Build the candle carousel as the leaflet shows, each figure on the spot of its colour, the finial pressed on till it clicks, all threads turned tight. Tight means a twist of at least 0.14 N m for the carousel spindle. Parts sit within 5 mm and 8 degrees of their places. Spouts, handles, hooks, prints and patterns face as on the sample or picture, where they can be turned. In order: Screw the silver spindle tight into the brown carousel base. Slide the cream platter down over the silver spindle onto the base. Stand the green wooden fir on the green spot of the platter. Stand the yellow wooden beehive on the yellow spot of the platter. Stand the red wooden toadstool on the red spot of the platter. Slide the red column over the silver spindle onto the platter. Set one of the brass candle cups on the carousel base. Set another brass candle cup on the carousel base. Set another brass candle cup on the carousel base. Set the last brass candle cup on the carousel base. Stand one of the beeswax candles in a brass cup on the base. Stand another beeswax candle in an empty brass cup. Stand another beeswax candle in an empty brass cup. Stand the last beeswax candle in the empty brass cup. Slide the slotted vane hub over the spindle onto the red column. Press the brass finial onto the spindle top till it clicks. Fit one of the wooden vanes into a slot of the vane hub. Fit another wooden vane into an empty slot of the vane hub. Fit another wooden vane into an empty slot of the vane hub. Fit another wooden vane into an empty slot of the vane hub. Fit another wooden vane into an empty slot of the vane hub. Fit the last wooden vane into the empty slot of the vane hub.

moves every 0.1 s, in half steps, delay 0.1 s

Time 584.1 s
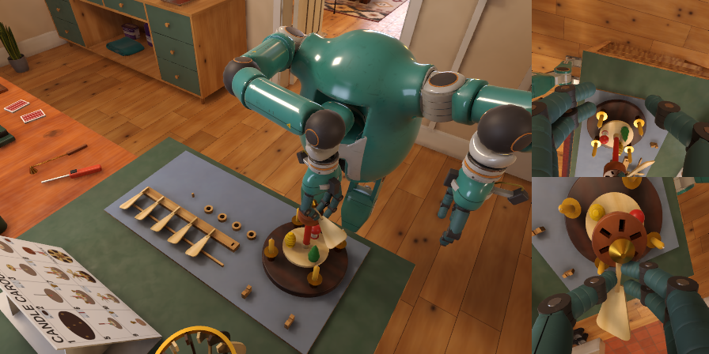C543 R530654381507600500585494553003t500489645i512508646m488510647e486603443 L590636358500600500457500410050t500534645i512467647m488467647e658596383

R499508501494500497500
R499508501494500497500
R499508501
hold
hold
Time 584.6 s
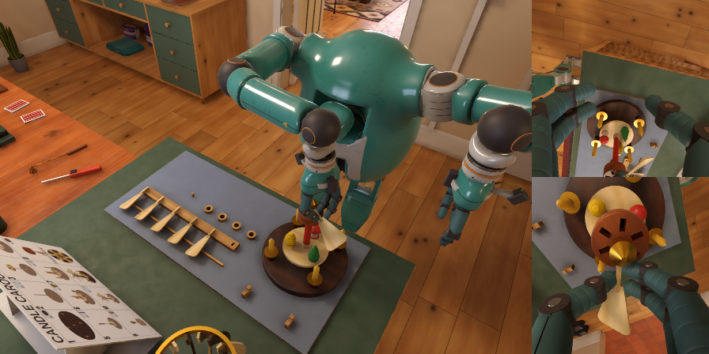C543 R530655381509600496584494553003t500489645i512508646m488510647e483604444 L590636358500600500457500410050t500534645i512467647m488467647e658596383

R499502501t500508497i500495499m500492497
R499500501t500503499i500498500m500497499
R497498500t500499500i500501500m500501500
R499496499t500498500i500502500m500502500
R499488499t500497500i500503500m500503500
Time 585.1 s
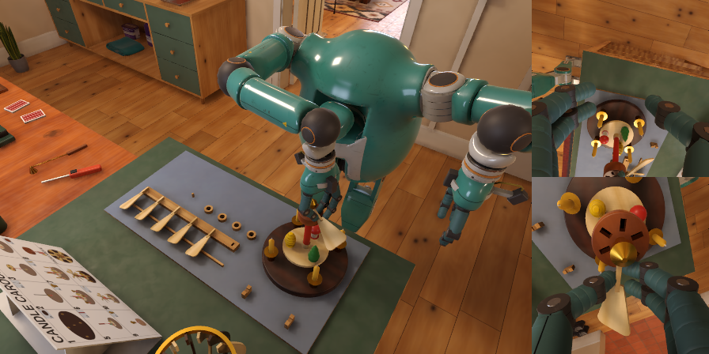C543 R530655381509600497585494553007t500487646i512509647m488512647e483604444 L590636358500600500457500410050t500534645i512467647m488467647e657596383

R501480501t500496500i500504500m500504500
R501476504501502499500i500505500m500504500
R503478506504506499500
R506488508508510497500i500503500
R507496513511512494500
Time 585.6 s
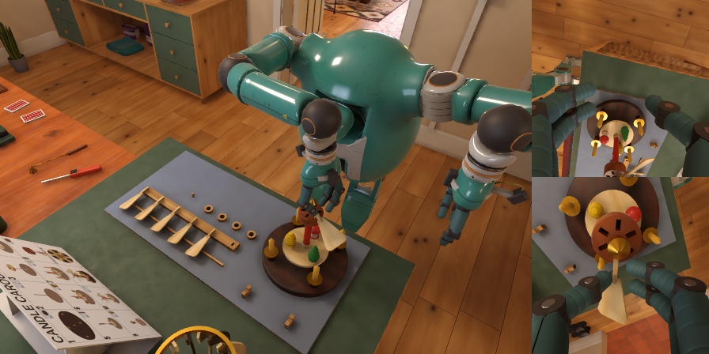C543 R530650382510600500587492549015t500483646i512515647m488516647e484602444 L590636358500600500457500410050t500534645i512467647m488467647e658596383

R506500514513514493500
R504500513511512494500
R503500508508508497500
hold
hold
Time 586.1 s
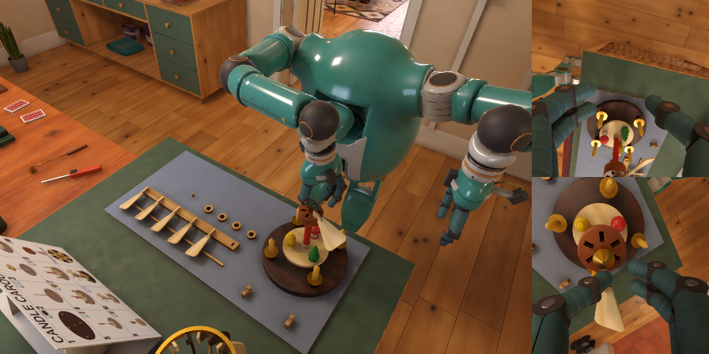C543 R531650385514599507590484540016t500483646i512516647m488516647e485603444 L590636358500600500457500410050t500534645i512467647m488467647e658596383

R500508497
R501516496500502500500
R500518497
R499516499
R499520499
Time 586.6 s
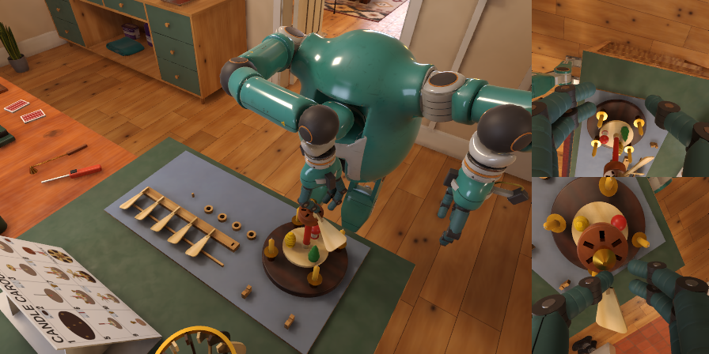C543 R531652384514599506591484539014t500484645i512516647m488516647e485604444 L590636358500600500457500410050t500534645i512467647m488467647e658596383

R500522500
Rt500497501
R500510500t500496501
Rt500495502
Rt500494502
hold
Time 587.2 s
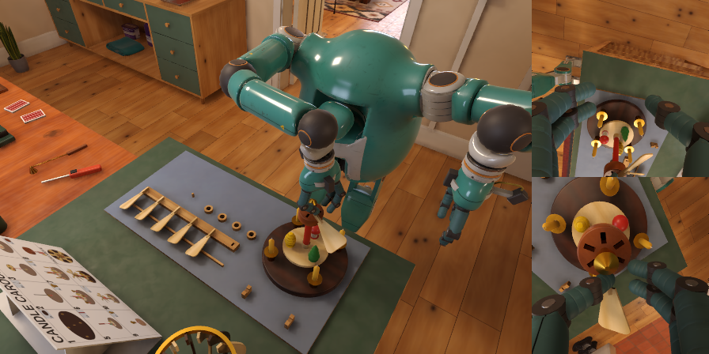C543 R531654384514599506591485539013t500486644i512516647m488516647e485605444 L590636358500600500457500410050t500534645i512467647m488467647e657596383

R504502501t500493502
R509494503t500493503
R506480503t500494503e501482501
R500466503500502500500t500493501i500503500m500503499
R482458507500508500500t500499499
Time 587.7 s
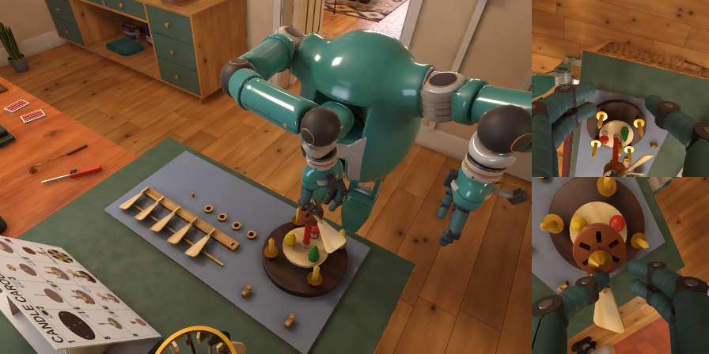C543 R532651385514599506591485539020t500479647i512516647m488516647e485602444 L590637358500600500457500410050t500534645i512467647m488467647e657596383

R461458512499514501500t500501499i500503500
R429478518500524503500t500503499m500501500
R408500525501532504500
R406530525503532506500e433510543
R415554524503530506500e441518540
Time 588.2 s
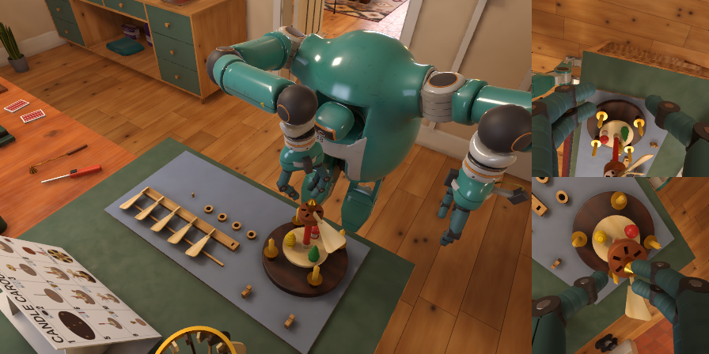C543 R516646389512599504597487520022t500479646i512519647m488519646e471600453 L590636358500600500457500410050t500534645i512467647m488467647e658596383

R420566522503528506500
R421570521501528504500
R421570521501528504500
R421570521503528506500
R421570521504528504500
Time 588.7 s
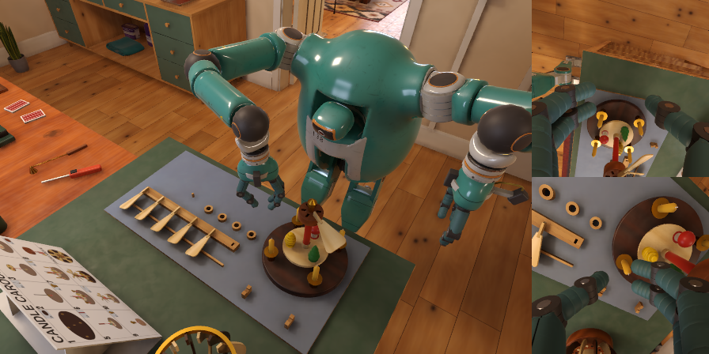C543 R493664396509600503599492492022t500479646i512519647m488519646e457609463 L590636358500600500457500410050t500534645i512467647m488467647e658596383

R424570521503526503500e468526536
R422570519501526504500
R422568519501528504500
R425566519501528504500
R431562519501524504500
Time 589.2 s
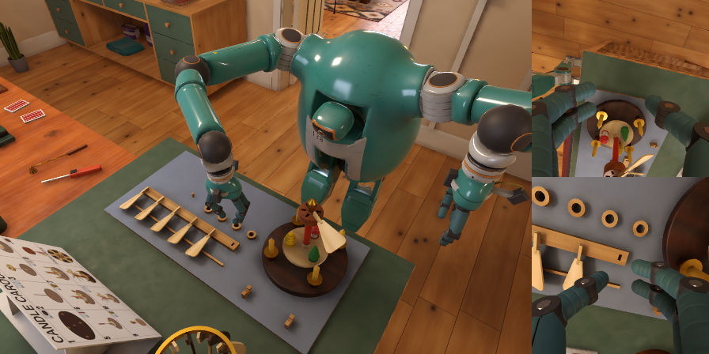C543 R472683402506600503594496467022t500479646i512519647m488519646e450618472 L590636358500600500457500410050t500534645i512467647m488467647e658596383

R446548515501518504500
R463534509500512503500
R482516504500506503500
hold
R501500499500500500500
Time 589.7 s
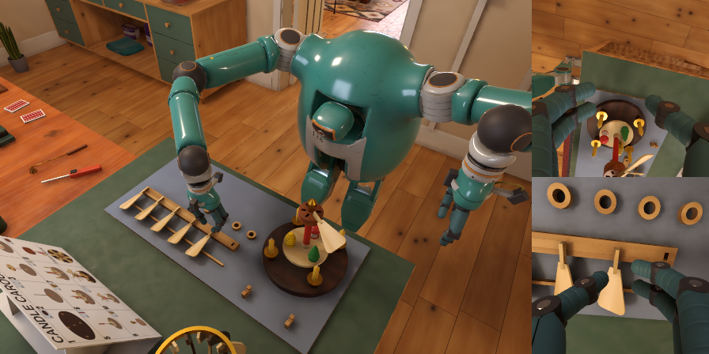C543 R461693405503600504589499455022t500479646i512519647m488519646e448621475 L590636358500600500457500410050t500534645i512467647m488467647e658596383

hold
R500502500
R497516500500502500500
R497534500
R497542500
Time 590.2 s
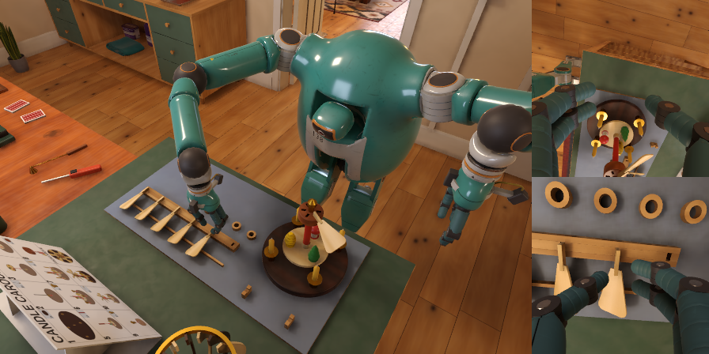C543 R461697405503600504589499454022t500479646i512519647m488519646e448624475 L590636358500600500457500410050t500534645i512467647m488467647e657596383

R499540501e504514496
R501532501
R501520501
R500512500
hold
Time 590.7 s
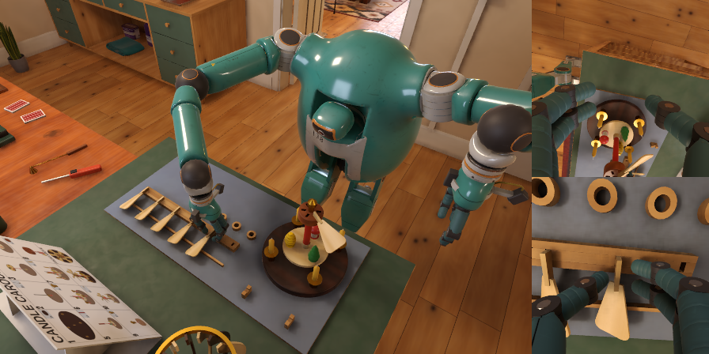C543 R460704405503600504589499454022t500479646i512519647m488519646e449627474 L590636358500600500457500410050t500534645i512467647m488467647e658596383

hold
Rt500505500i500496500m500496500
Ri500495500
Rt500505500i500495500m500495500
Rt500505500i500495500m500495500
Rt500505500i500495500m500495500
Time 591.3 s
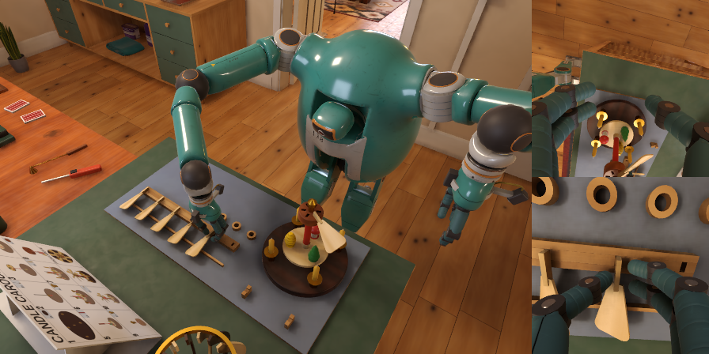C543 R460704405503600504589499454013t500485646i512514647m488515646e449627474 L590636358500600500457500410050t500534645i512467647m488467647e658596383

Rt500505500i500495500m500495500
Rt500501500i500495500m500495500
Ri500495500m500499500
Ri500494500
Rt500507498i500498499m500496499
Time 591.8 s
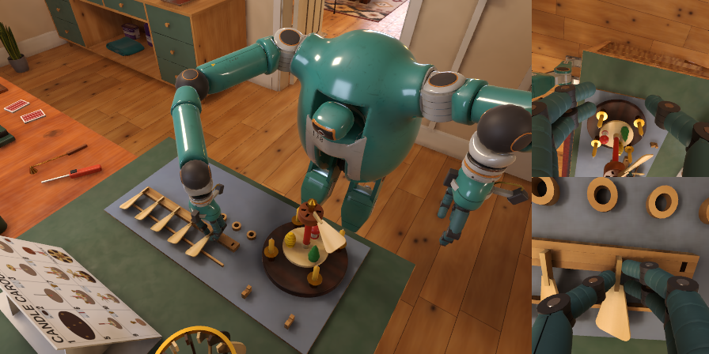C543 R460704405503600504589499454006t500486646i512508647m488511647e449627474 L590636358500600500457500410050t500534645i512467647m488467647e658596383

Rt500511495i500496497m500493497
Rt500514494i500494496m500491496
Ri500493496
Rt500512495
hold
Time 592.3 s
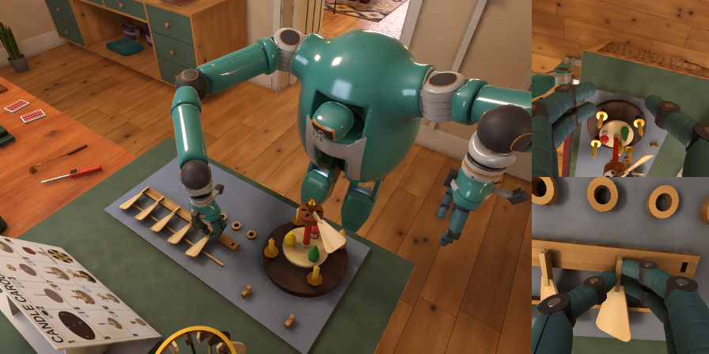C543 R460704405503600504589499454003t500489645i512508646m488510647e449627474 L590636358500600500457500410050t500534645i512467647m488467647e657596383

hold
R499498501497502494500
R497496503491502489500
R499490501
R500482500
R503464500500502500500
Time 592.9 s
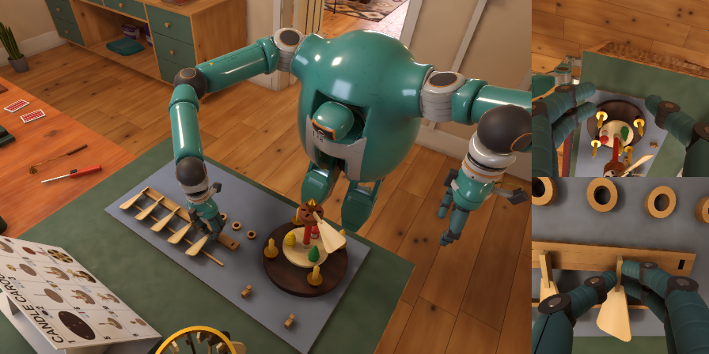C543 R460702405508600500588493454003t500489645i512508646m488510647e447626477 L590636358500600500457500410050t500534645i512467647m488467647e658596383

R508448500500508500500
R528438497500528500500
R552436495501550501500
R568436494501564501500e507458487
R573436491501570501500
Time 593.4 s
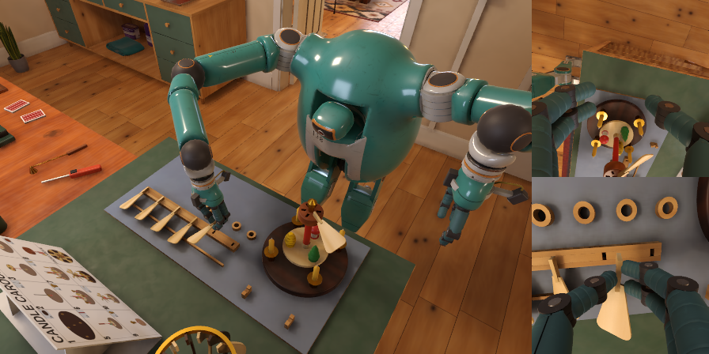C543 R468687404507600498573493432003t500489645i512508646m488510647e447617477 L590636358500600500457500410050t500534645i512467647m488467647e658596383

R575434489501574501500
R576436491501574501500
R576436491500574503500
R576436491501574501500
R576434491501574501500e539450460
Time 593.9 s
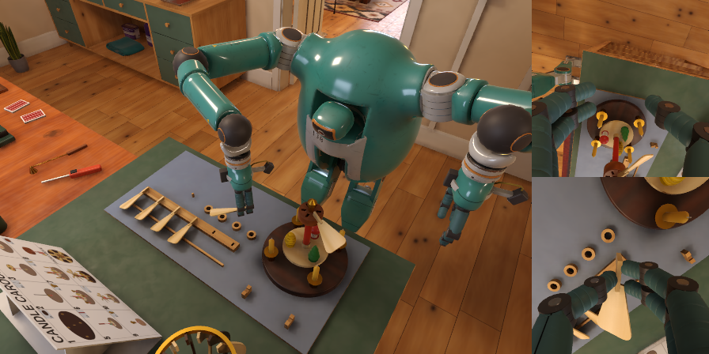C543 R489669401501600494513494401003t500489645i512508646m488510647e453607469 L590636358500600500457500410050t500534645i512467647m488467647e657596383

R575434489504574501500
R573434491504574501500
R575436489501574501500
R575434489501574501500
R572440489503572500500
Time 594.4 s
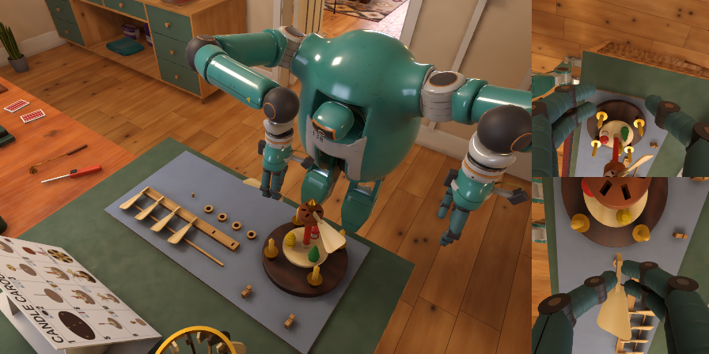C543 R510651398496600497446495416003t500489645i512508646m488510647e468594457 L590636358500600500457500410050t500534645i512467647m488467647e657596383

R564464489503564500500e558464470
R551492491501552501500
R528516497501530501500
R508528500
R500522500
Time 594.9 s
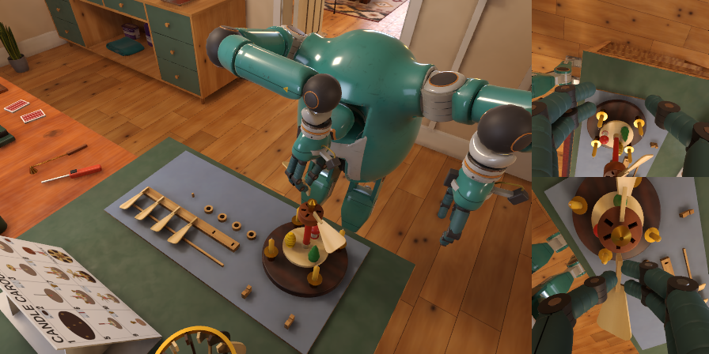C543 R523647396494600501415496448003t500489645i512508646m488510647e477590452 L590636358500600500457500410050t500534645i512467647m488467647e657596383

hold
hold
Rt500511496m500490496
R499502499
R500508494500500506500
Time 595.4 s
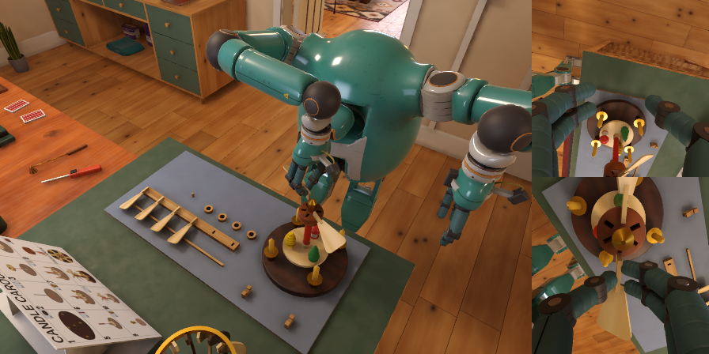C543 R523649396495600501415496448003t500489646i512508646m488510647e477591452 L590636358500600500457500410050t500534645i512467647m488467647e658596383

R503514491503500511500
R506516491503500508500
R503516494501500504500
R499514499501502504500
R499512499503500503500
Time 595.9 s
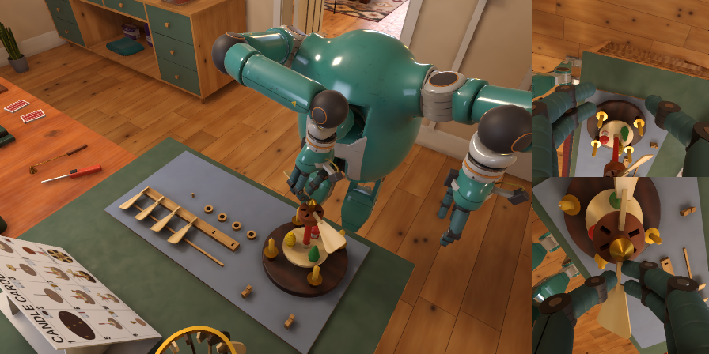C543 R523652394488599503415492448003t500489646i512508646m488510647e481592449 L590636358500600500457500410050t500534645i512467647m488467647e658596383

R501510499504500501500
R501510499506500503500
R500510500506500503500
R500510500506500503500
R499510499
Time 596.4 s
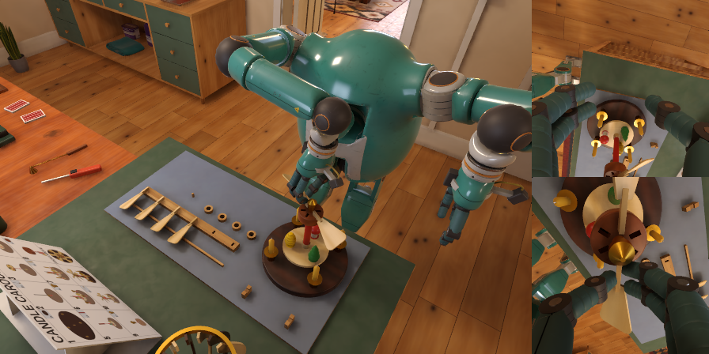C543 R523654395486599507415492448003t500489646i512508646m488510647e483593447 L590636358500600500457500410050t500534645i512467647m488467647e658596383

hold
hold
hold
R501494499
R501486499
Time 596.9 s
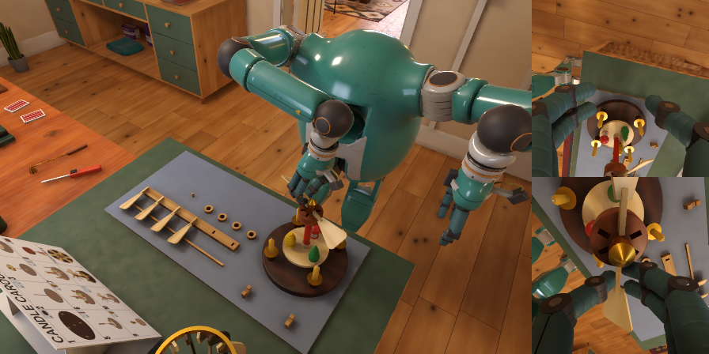C543 R523654395486599508415492448003t500489646i512507646m488510647e484593447 L590636358500600500457500410050t500534645i512467647m488467647e658596383

R500480500t500510496i500495499m500491497
R499478501t500508496i500496499m500492497
R500486500
hold
Rt500508497
